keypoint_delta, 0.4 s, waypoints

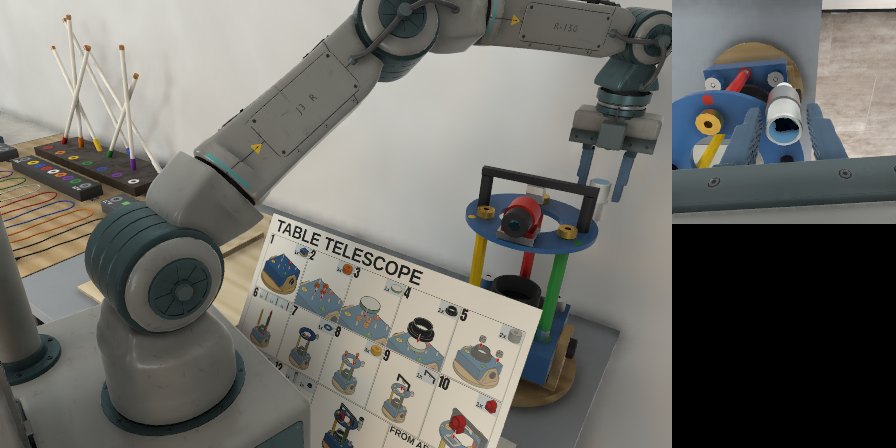R 409 307 733, 0 100 1, 84 0 -54, 40. Base. Camera 619, 0 45 89, 100 -1 0

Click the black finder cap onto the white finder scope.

R500492500489500508512501493 B500500500
